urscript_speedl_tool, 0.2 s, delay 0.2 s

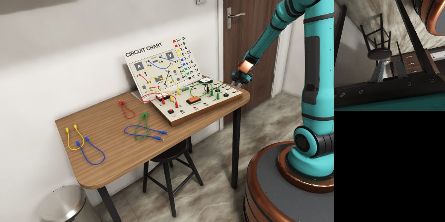R 317 618 1135, -59 70 -40, 56 0 -83, 30. Base. Camera 1298, -8 52 85, 99 15 0

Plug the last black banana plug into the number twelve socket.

speedl(in_tool([0.000, 0.000, 0.000, 0.00, 0.00, 0.00]), a=5)
rq_move(185)
set_base([0.000, 0.000, 0.00])
